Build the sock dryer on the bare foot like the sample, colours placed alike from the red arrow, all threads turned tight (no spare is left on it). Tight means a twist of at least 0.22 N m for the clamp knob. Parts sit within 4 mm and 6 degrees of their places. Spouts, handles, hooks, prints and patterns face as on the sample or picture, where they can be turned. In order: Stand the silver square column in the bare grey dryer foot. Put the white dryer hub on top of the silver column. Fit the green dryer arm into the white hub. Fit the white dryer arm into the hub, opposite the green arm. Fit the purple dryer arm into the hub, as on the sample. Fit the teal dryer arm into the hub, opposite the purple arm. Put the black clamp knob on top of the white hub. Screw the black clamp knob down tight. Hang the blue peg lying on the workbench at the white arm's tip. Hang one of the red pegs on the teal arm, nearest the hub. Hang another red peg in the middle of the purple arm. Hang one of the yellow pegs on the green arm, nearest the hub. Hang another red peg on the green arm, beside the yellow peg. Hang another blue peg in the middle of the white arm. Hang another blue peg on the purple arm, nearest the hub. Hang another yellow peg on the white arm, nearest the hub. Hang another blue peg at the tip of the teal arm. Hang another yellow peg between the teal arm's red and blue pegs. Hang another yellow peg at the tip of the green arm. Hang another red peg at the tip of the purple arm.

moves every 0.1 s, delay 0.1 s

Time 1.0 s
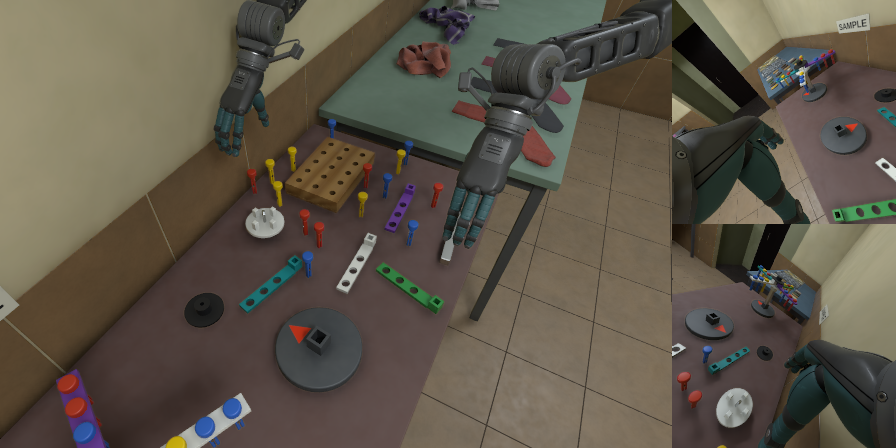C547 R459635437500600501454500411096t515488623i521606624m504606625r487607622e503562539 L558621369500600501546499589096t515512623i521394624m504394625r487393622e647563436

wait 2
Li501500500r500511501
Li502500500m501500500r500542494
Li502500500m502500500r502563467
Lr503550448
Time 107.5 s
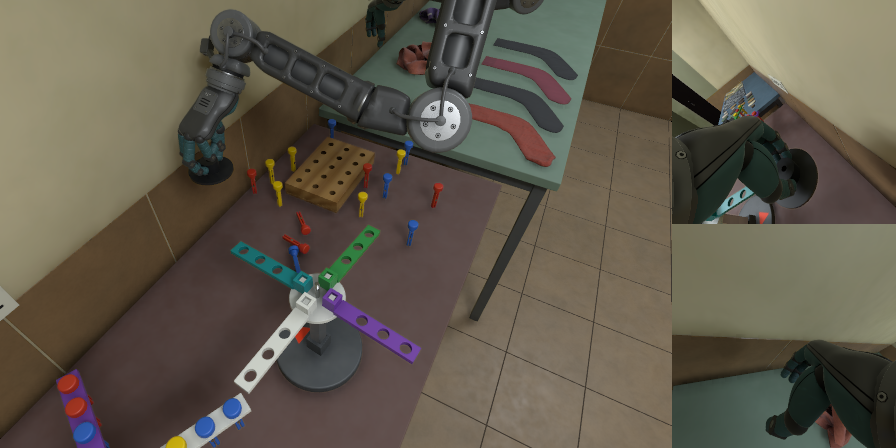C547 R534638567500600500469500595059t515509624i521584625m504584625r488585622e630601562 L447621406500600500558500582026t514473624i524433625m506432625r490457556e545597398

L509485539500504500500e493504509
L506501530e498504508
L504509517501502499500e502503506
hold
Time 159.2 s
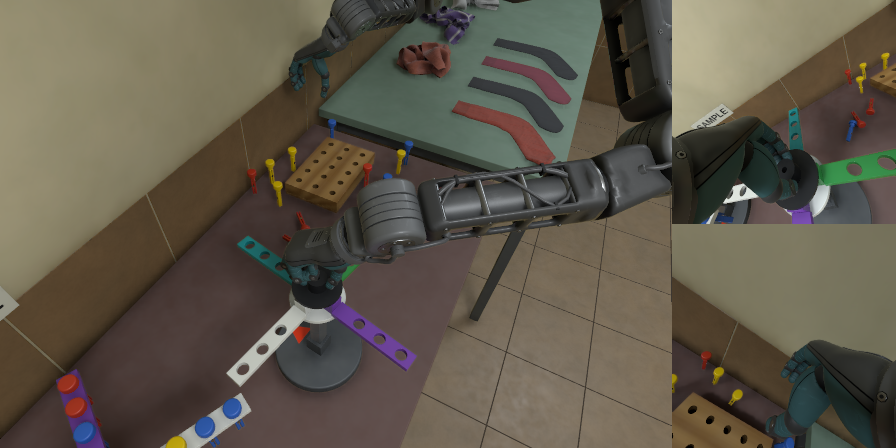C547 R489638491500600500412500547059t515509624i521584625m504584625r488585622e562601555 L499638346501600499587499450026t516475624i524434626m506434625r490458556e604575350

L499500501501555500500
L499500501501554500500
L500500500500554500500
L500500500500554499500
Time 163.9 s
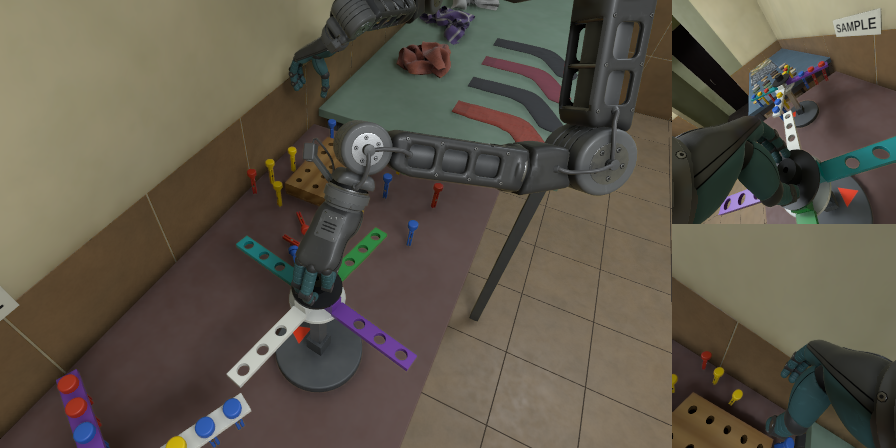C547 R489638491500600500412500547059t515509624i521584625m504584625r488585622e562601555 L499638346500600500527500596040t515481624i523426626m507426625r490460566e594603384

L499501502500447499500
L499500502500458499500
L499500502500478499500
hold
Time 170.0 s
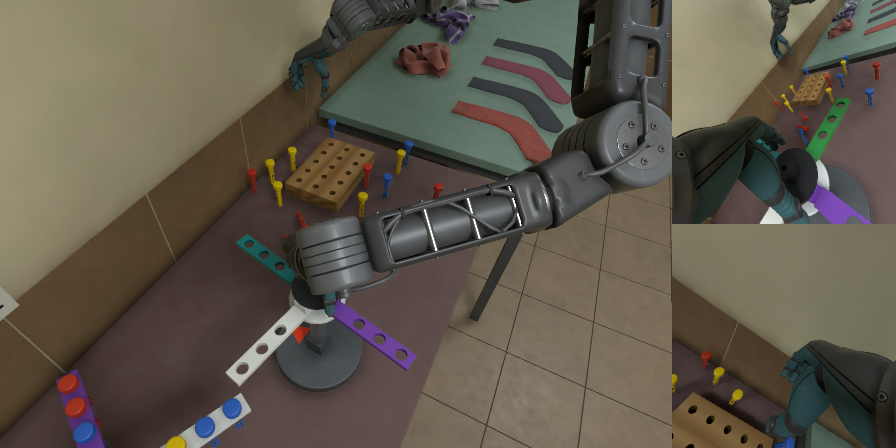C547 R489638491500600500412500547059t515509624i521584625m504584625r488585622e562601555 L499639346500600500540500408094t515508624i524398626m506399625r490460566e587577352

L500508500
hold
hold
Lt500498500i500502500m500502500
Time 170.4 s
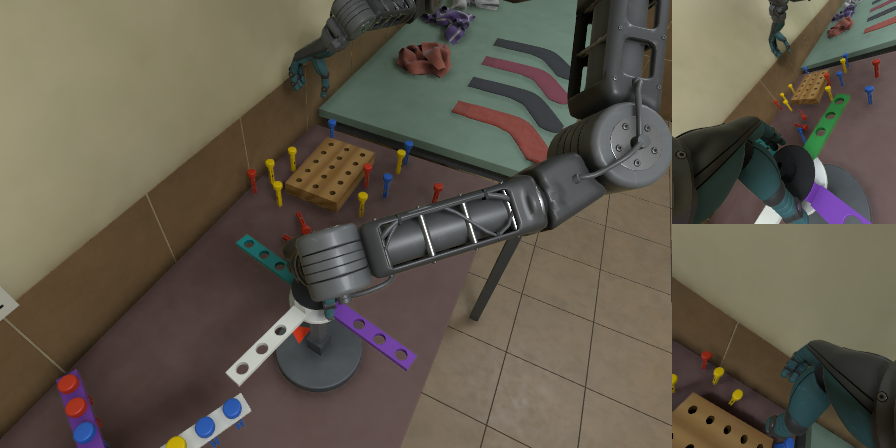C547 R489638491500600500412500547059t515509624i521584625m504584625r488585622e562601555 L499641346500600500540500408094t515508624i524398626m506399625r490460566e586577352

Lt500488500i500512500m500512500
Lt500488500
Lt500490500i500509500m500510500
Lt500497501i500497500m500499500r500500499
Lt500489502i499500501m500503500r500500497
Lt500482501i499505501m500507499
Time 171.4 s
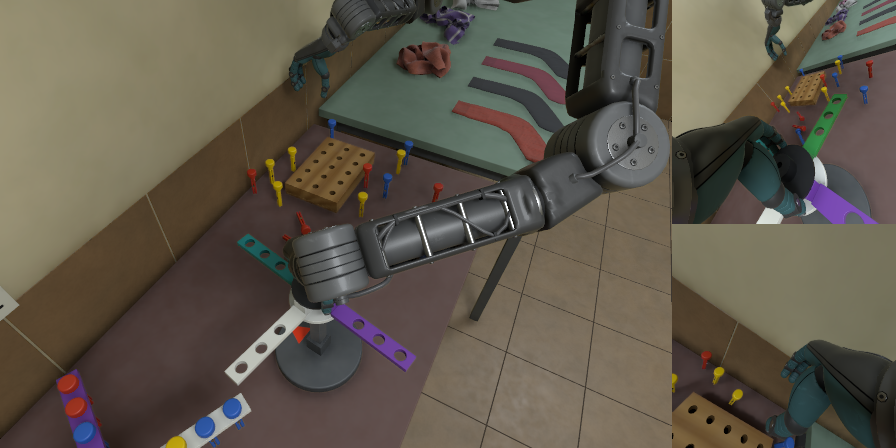C547 R489638491500600500412500547059t515509624i521584625m504584625r488585622e562601555 L499641346500600500530500405076t517497625i523406626m505407625r490460561e582577352

L500500500500521500500t496484500r500499497
L500500500500522500500
L500500500500521500500
L500500500500520500500t494484499i501510500r500499498
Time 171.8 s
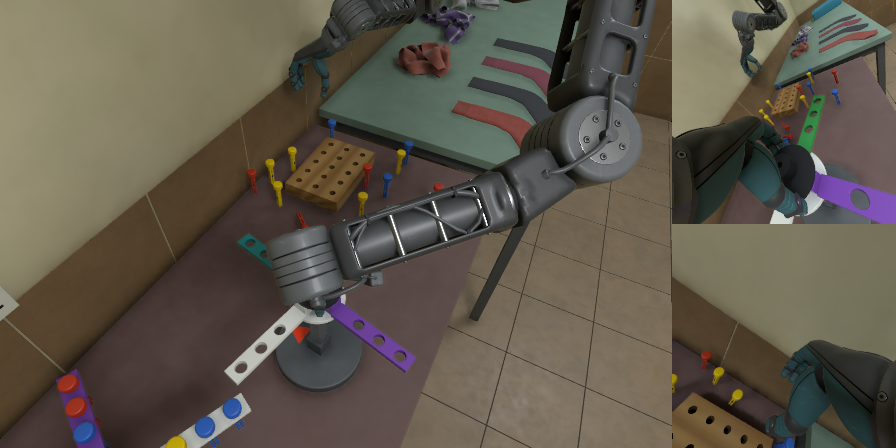C547 R489638491500600500412500547059t515509624i521584625m504584625r488585622e562601555 L499641346500600501502501400075t518497625i523406626m505408625r490459558e574575353

L500500500499515499500
L501500500499509499500t491484499m502508499
L500500500
L501500500500502500500t489484500i501508501r500499499
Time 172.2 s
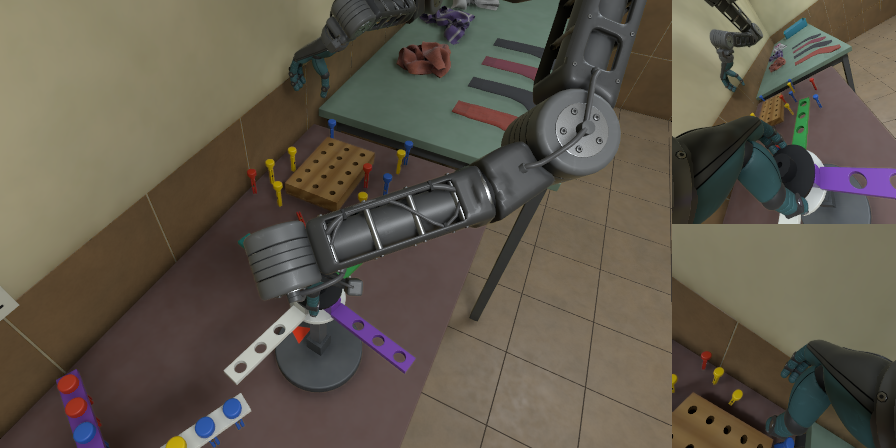C547 R489638491500600500412500547059t515509624i521584625m504584625r488585622e562601555 L499641346500600500486500401075t519498625i523407626m504408625r490458556e571575354

hold
hold
L500500500t488484499m503508500
hold
hold
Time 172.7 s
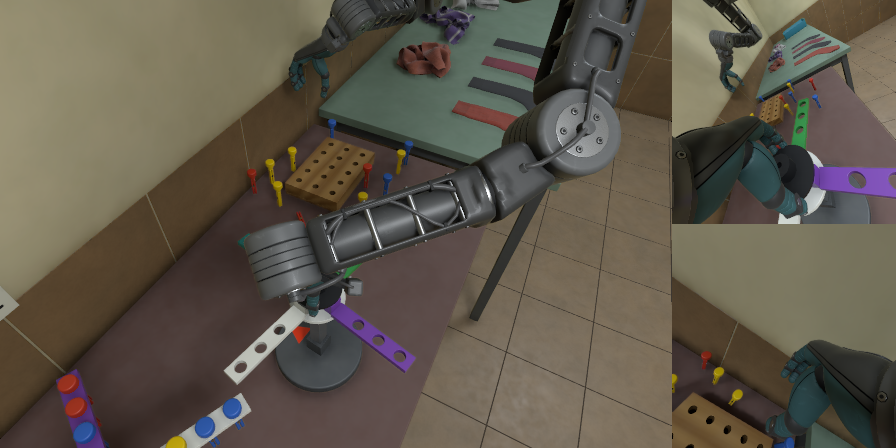C547 R489638491500600500412500547059t515509624i521584625m504584625r488585622e562601555 L499641346500600500487500401075t517498625i524407626m505407625r490457555e571575354

hold
Lt488484499
L500501500
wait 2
L500501501500499500500
L500501501500496500500
L500501500500493500500
L500501500500492501500
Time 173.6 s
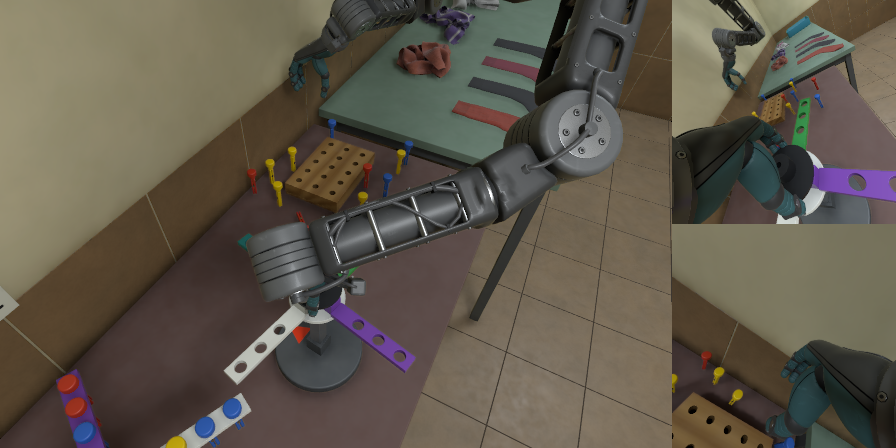C547 R489638491500600500412500547059t515509624i521584625m504584625r488585622e562601555 L499641346500600500492500400075t514498625i524407626m506407625r490457555e573575354

L500501501500492501500
L499501501500493500500
L499500501500496500500t497484500
L499501500500498500500
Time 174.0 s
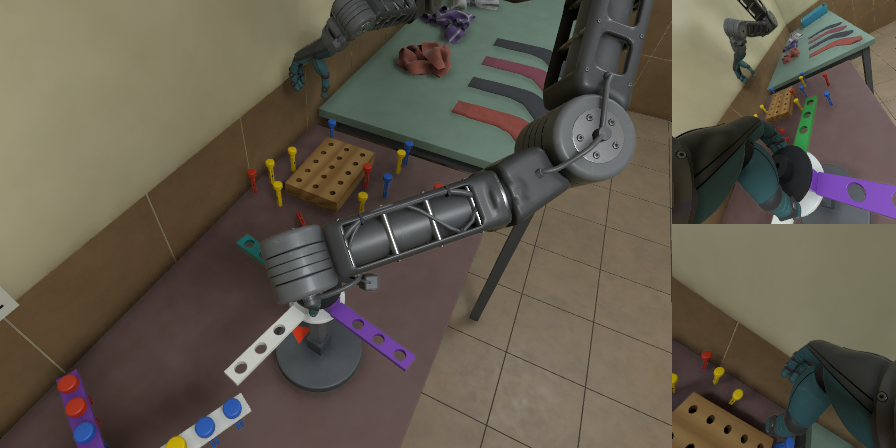C547 R489638491500600500412500547059t515509624i521584625m504584625r488585622e562601555 L499642346500600501503501400075t509497624i525408626m507407625r490457555e576576353

L499501500t501484500m501510499
hold
Lt503484501i497507501
hold
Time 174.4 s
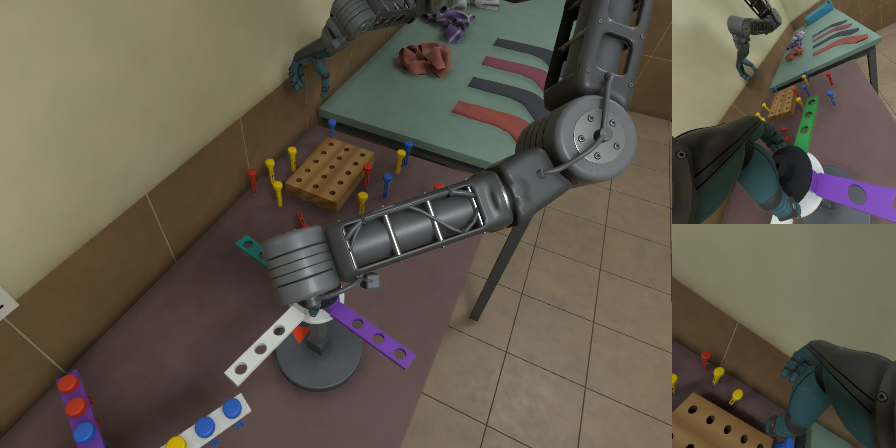C547 R489638491500600500412500547059t515509624i521584625m504584625r488585622e562601555 L499642346500600501505501400075t510498624i526408626m508407625r490457555e576576353

Lt503484501m500509500
hold
Lt503483500i498507500
hold
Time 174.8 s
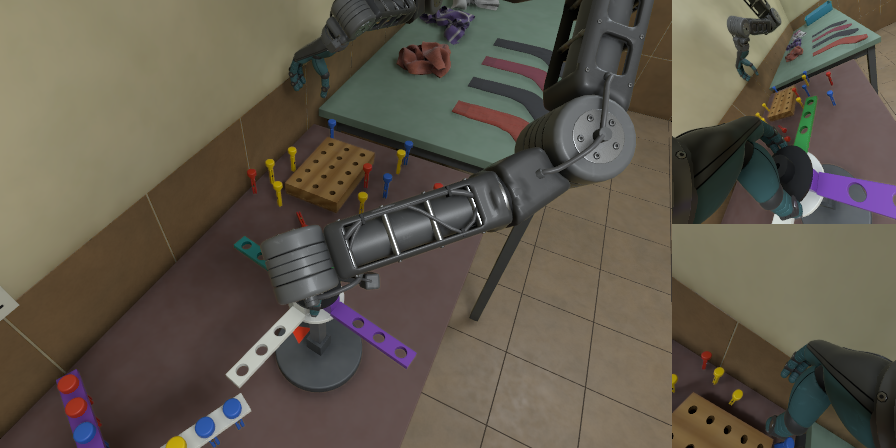C547 R489638491500600500412500547059t515509624i521584625m504584625r488585622e562601555 L499641346500600501504501400075t512498625i525408626m507407625r490457555e576576353

hold
Lt503484500m500510499
hold
L501501500499498500500
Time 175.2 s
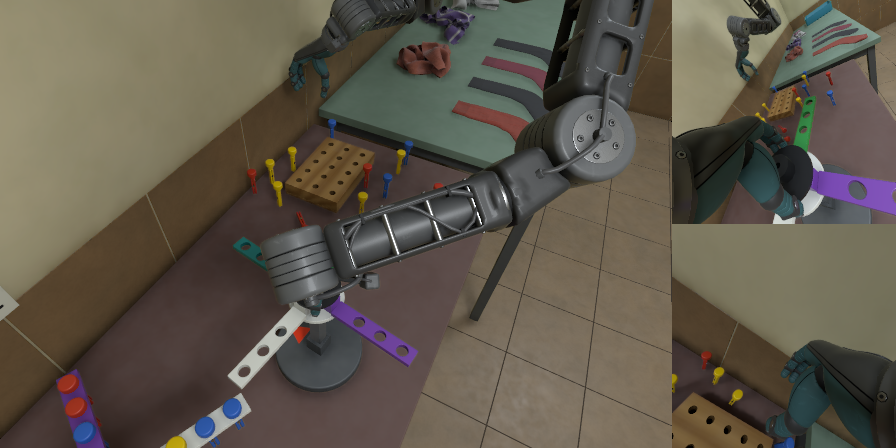C547 R489638491500600500412500547059t515509624i521584625m504584625r488585622e562601555 L499641346500600501504501400075t514498625i524408626m507407625r490457555e576576353

L502501500499495500500
L502500499
L501500499500498500500
hold
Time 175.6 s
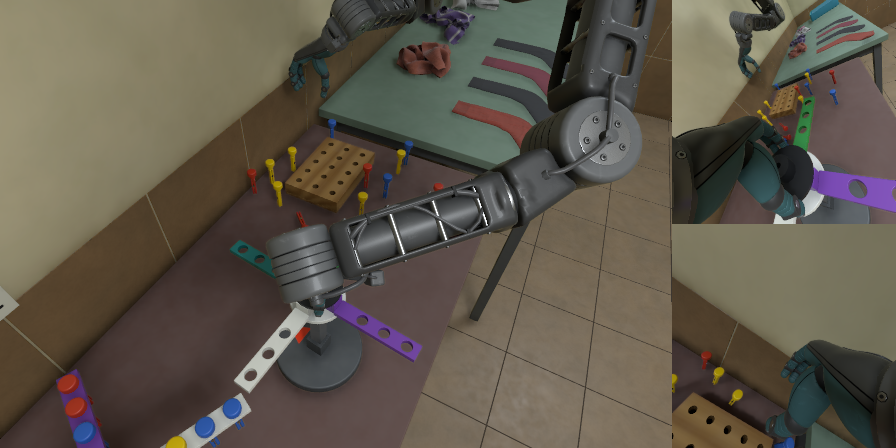C547 R489638491500600500412500547059t515509624i521584625m504584625r488585622e562601555 L500641346500600500508500400075t515498625i524408626m507408625r490457555e578576353

hold
hold
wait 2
L500501500500501500500t502483501m500509500
L500501501500502500500
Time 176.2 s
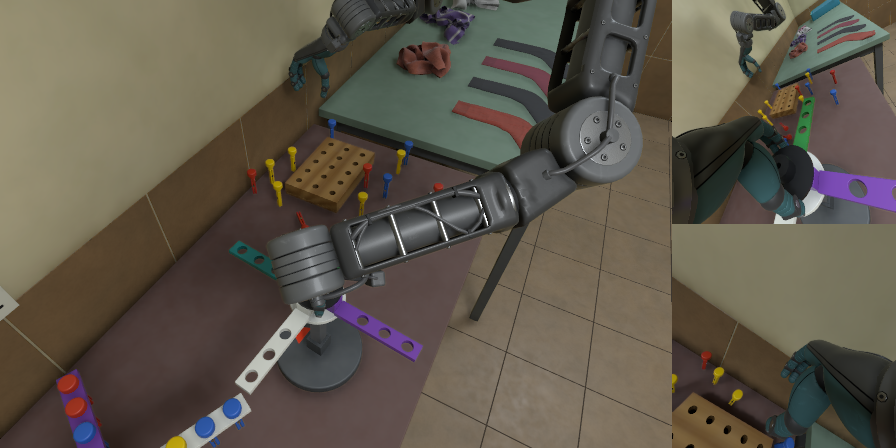C547 R489638491500600500412500547059t515509624i521584625m504584625r488585622e562601555 L500641346500600500509500400075t515498625i524408626m507408625r490457555e577576353

hold
hold
hold
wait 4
L500501500500502500500
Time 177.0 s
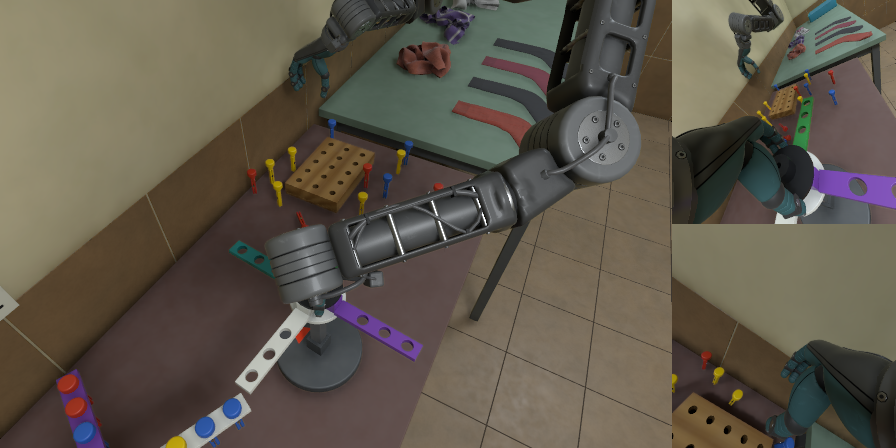C547 R489638491500600500412500547059t515509624i521584625m504584625r488585622e562601555 L500641346500600500507500400075t516498625i524408626m506408625r490457555e577576353

L500501500500503500500
hold
Lt499484500i498508501
hold
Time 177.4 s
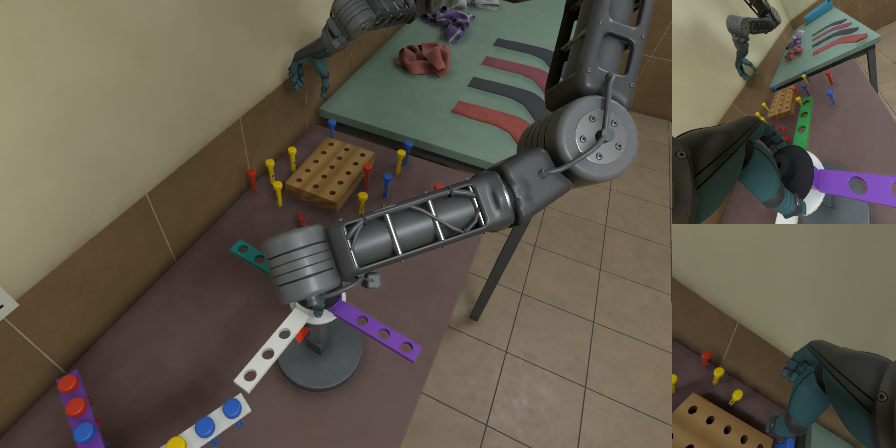C547 R489638491500600500412500547059t515509624i521584625m504584625r488585622e562601555 L499641346500600500505500400075t516498625i524407626m506407625r490457555e576576353

Lt499488500i499506501m500507500
Lt500496500i500502500m500502500
Lt501501500i500499500m500499500
Lt501503501i500497500m500497500
Lt500505501i500495500m500495500
Lt499507499i500494500m501492500r500502504
Lr500501505
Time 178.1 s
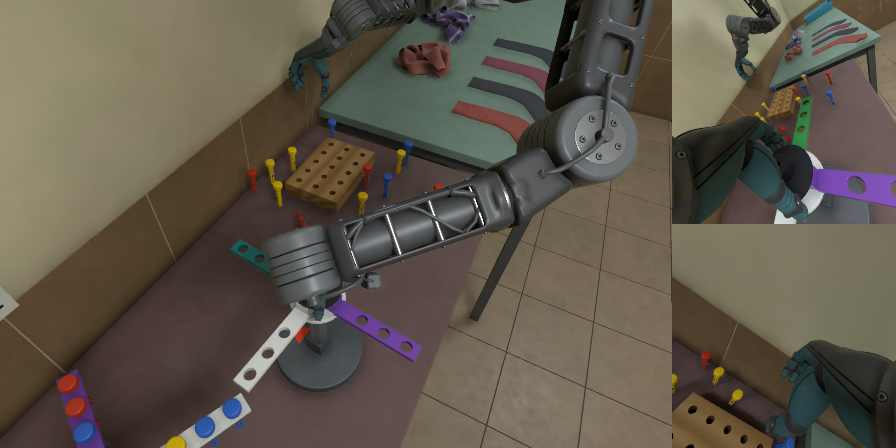C547 R489638491500600500412500547059t515509624i521584625m504584625r488585622e562601555 L500642346500600500504500400088t516504625i524401626m506401625r490458556e576576353

Lm500497500r500500506
Lr500501506
hold
Li500499500r500501503
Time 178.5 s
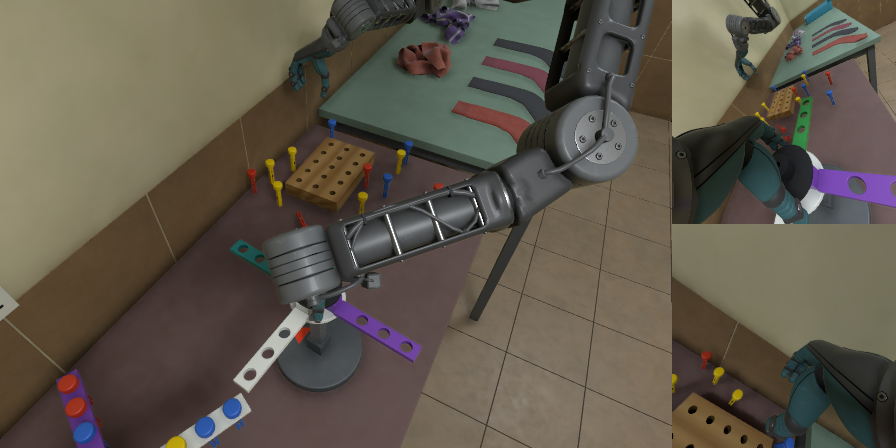C547 R489638491500600500412500547059t515509624i521584625m504584625r488585622e562601555 L500642346500600500504500400093t516507624i524399626m506398625r490459564e576576353

hold
Lr500500501
hold
L500494502500498500500t499487500i500510500m500512500
L499483505500495501500e511495493
L498476509500490501500t500489500i500508499m500512500
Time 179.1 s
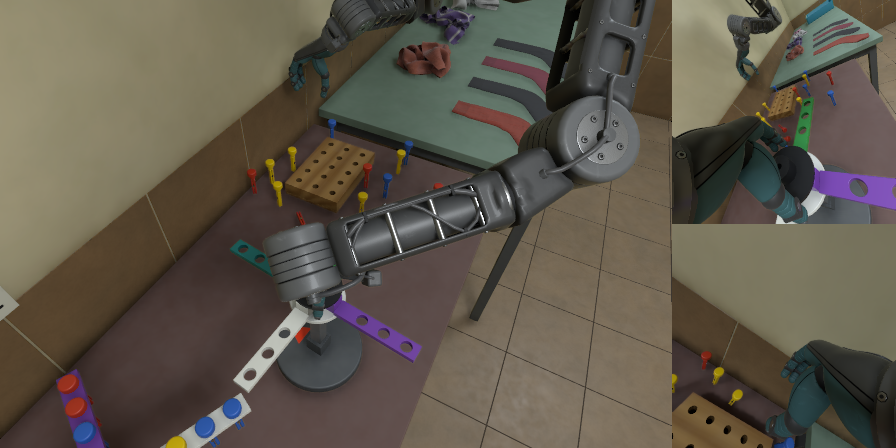C547 R489638491500600500412500547059t515509624i521584625m504584625r488585622e562601555 L499639347499600500507500400075t515497625i524407626m506408625r490459566e578576352

L497476514500485502500t500505500i500508499m500512500
L495481520500482502500t500508500i500510500m500512500
L495486523500480502500i500512500m500512500
L494490522500480502500i500512500m500512500
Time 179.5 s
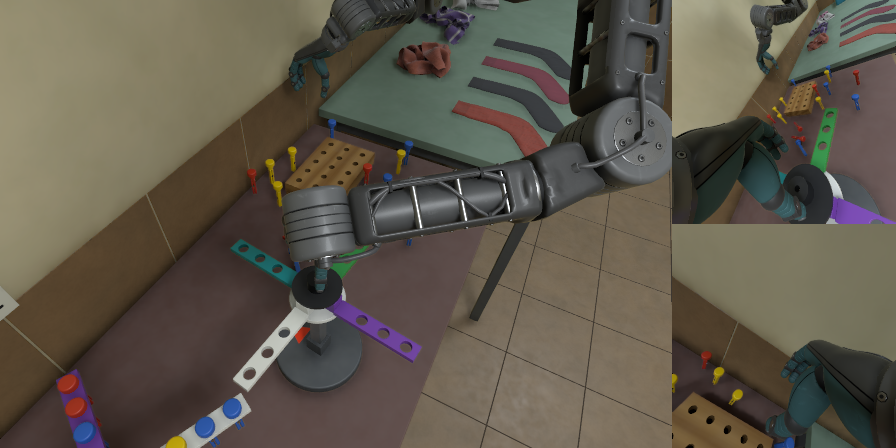C547 R489638491500600500412500547059t515509624i521584625m504584625r488585622e562601555 L497631354497600499530500405066t515502625i524419626m506422625r490459566e587575350

L494495522499480502500i500512500m500512500
L493500524499480503500i500512500m500505500
L493505525499479503500i500506500m500504500
L494510525499479502500t500498500i500501499
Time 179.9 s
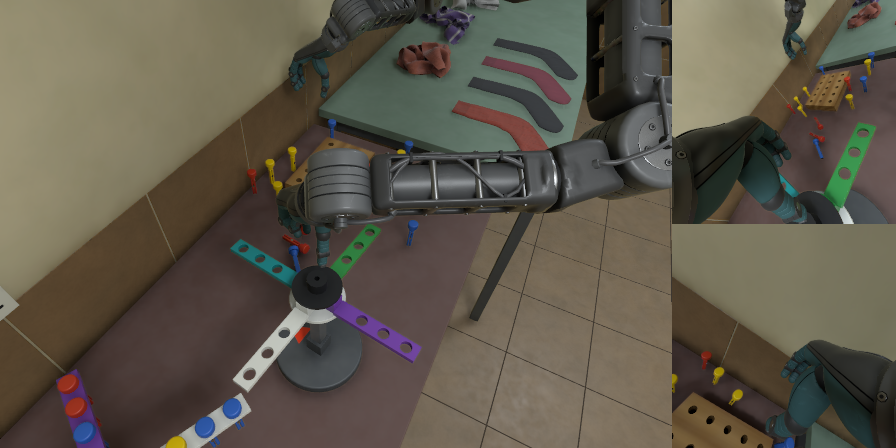C547 R489638491500600500412500547059t515509624i521584625m504584625r488585622e562601555 L495630363495600496556500417055t515502625i524433626m506432625r490459566e595577351

L493513525499480502500t500491501i499502499m500505499r500500499
L493517526499480502500t500491500i500502500m500501500r500500501
L494520525499480502500t500490500
L495523525499480502500t500492499
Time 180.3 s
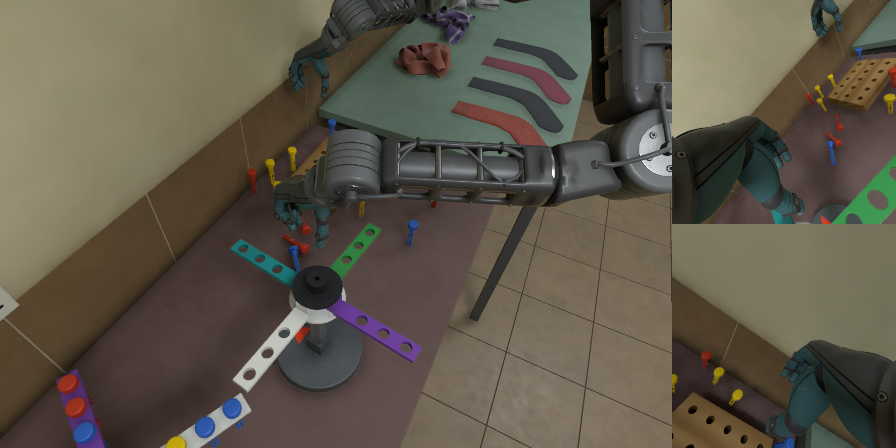C547 R489638491500600500412500547059t515509624i521584625m504584625r488585622e562601555 L492637373495600493577499436043t515493625i524434625m506435625r490459566e599581355

L495525524498480502500t500489499
L494527523498480502500t500486500
L494531522498480501500t500486500
L495534521498480501500t500496500i500502500m500502500r500500499
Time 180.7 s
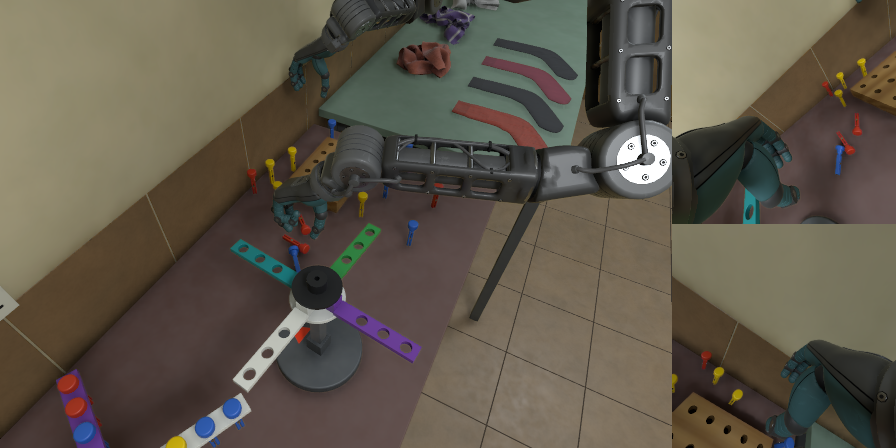C547 R489638491500600500412500547059t515509624i521584625m504584625r488585622e562601555 L489648382495599489591500459028t515478625i524434625m506434625r490459567e601590364

L495536520498479501500t501492498i499505499m500505498r500500497
L495537519498479501500t500497500i500501500m500501500r500501500
L494539519498480500500t501491498i499502499m500502499r500500499
L494541519497480500500t500501500i500498500m500498500r500500501
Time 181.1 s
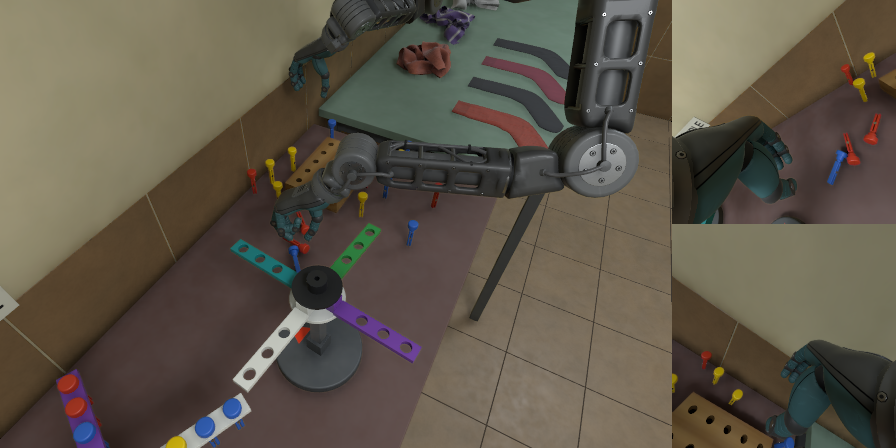C547 R489638491500600500412500547059t515509624i521584625m504584625r488585622e562601555 L487663390499599486599499486019t516471624i523437625m506437625r490460565e600601380

L493543518497480500500t499501501i500497501m500497501
L494545518497480500500
L494547518497480500500e481512545
L495544516498483500500e478506529
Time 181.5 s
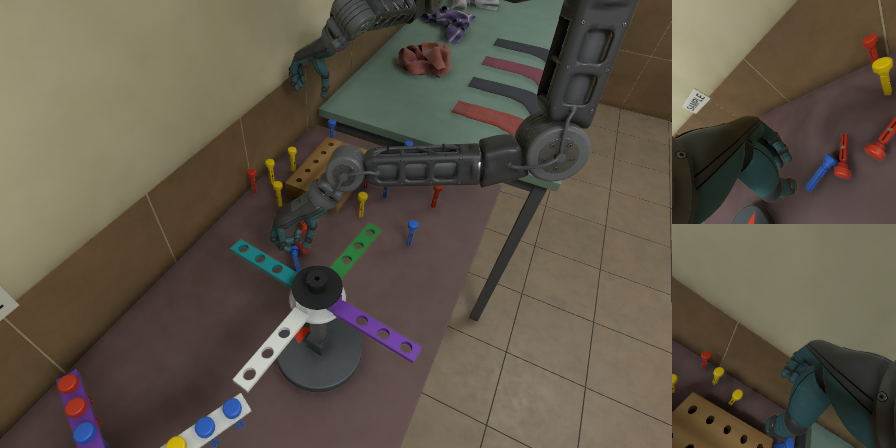C547 R489638491500600500412500547059t515509624i521584625m504584625r488585622e562601555 L485681397504599483599499514023t515473625i523434626m506434626r490460566e594608400

L495535511498488500500e479502513
L497523505499493500500e485500504
L499511502499496500500e493500501
Le498500501
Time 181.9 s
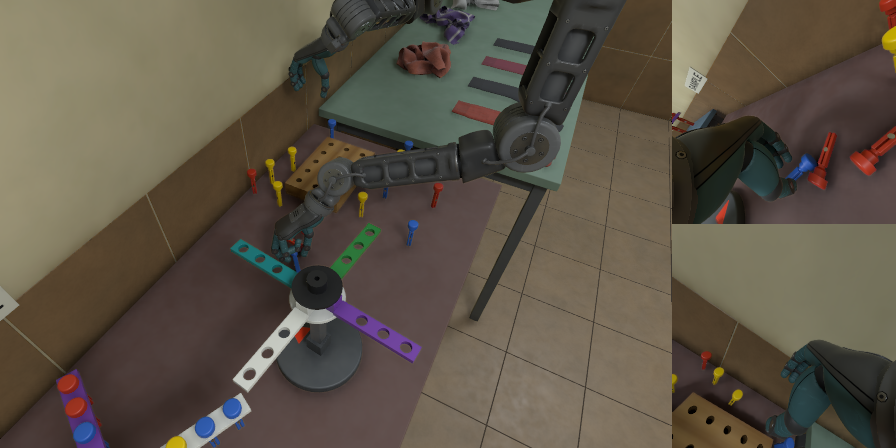C547 R489638491500600500412500547059t515509624i521584625m504584625r488585622e562601555 L484692400506598482596499526023t515473625i523434626m506434626r490460566e588608404

L500501500
hold
hold
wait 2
L500504500
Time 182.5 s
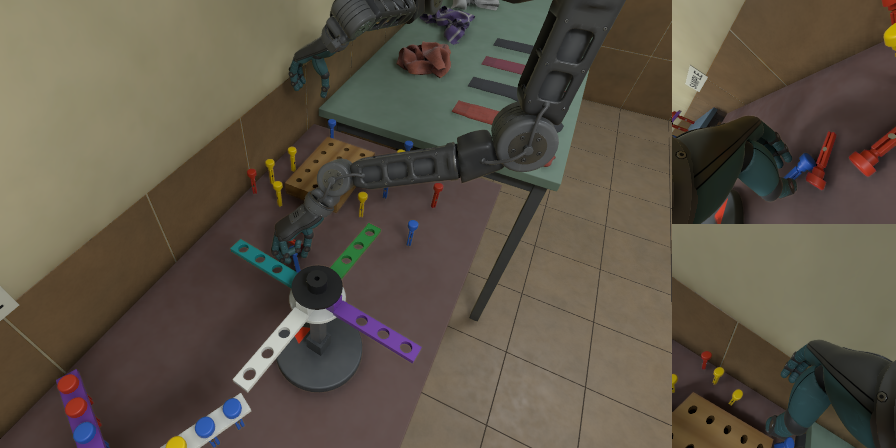C547 R489638491500600500412500547059t515509624i521584625m504584625r488585622e562601555 L484692400506598482596499527023t515473625i523434626m506434626r490460566e587608404

L501509500501500501500
L501511500
L501510500
L500506500
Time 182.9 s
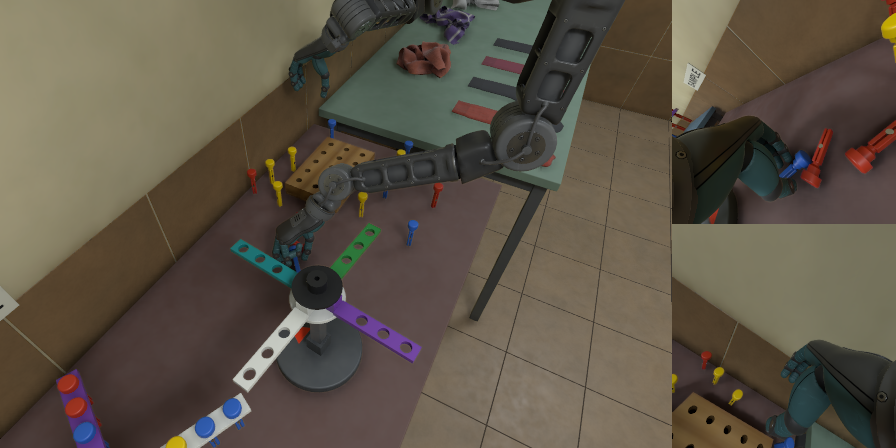C547 R489638491500600500412500547059t515509624i521584625m504584625r488585622e562601555 L484696400505598483596500527023t515473625i523434626m506434626r490460566e586608405

hold
hold
L500501500t500494500i500506500m500506500
hold
Lt500494500i500507500m500506500
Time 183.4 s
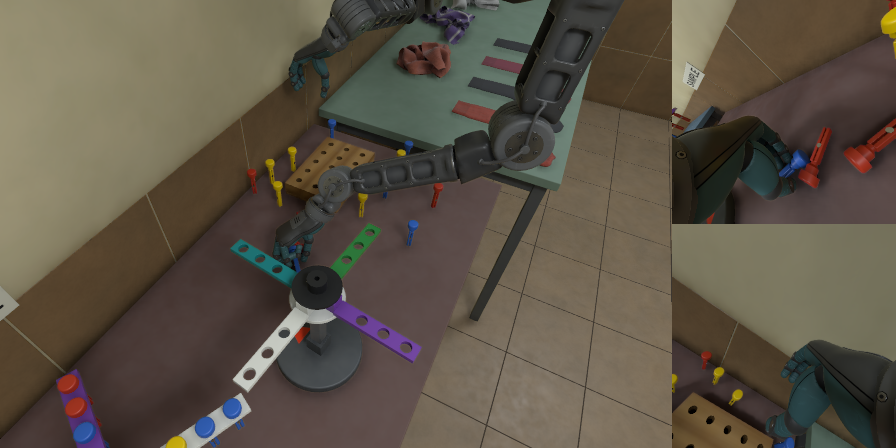C547 R489638491500600500412500547059t515509624i521584625m504584625r488585622e562601555 L484696400505598483596500527015t515468625i523439626m506439626r490460566e586608405

L501501500t500495500i500507500m500506500
Lt500495500i500507500m500506500
Li500508499m500506499
Lt500495498i500503498m500502498
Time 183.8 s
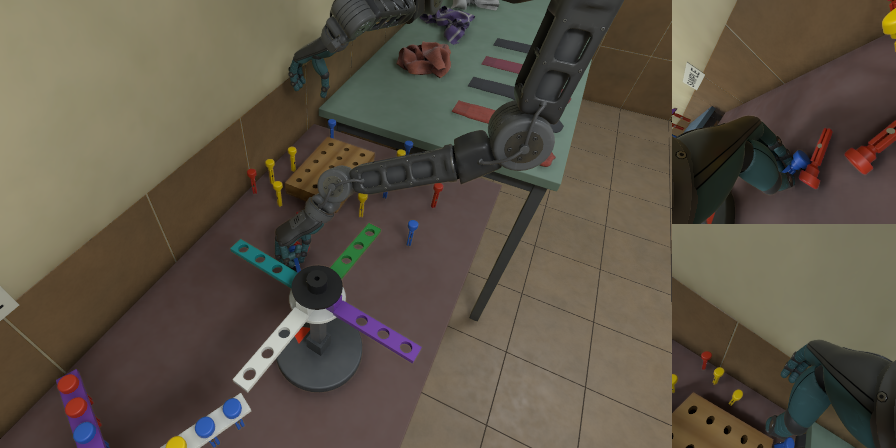C547 R489638491500600500412500547059t515509624i521584625m504584625r488585622e562601555 L484696400505598483596500527007t515466625i524445627m506444626r490460566e586608405

Lt501490497i499504498m500502498r500500498
Lt501488496m500502498r500500497
Li499505498m500504498
Lm500505498r500500497
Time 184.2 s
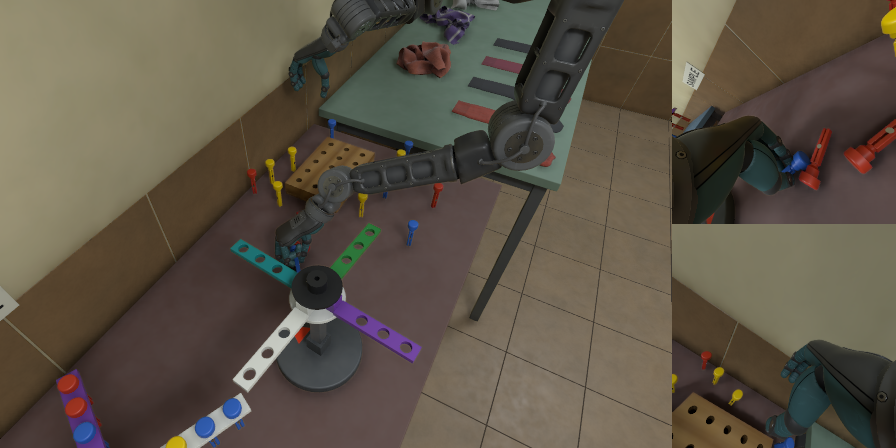C547 R489638491500600500412500547059t515509624i521584625m504584625r488585622e562601555 L484696401505598483596500527006t515465625i524445626m506443625r490460563e586608405

Lr500500497
hold
Lt502490497r500500497
L497499499
L492497498
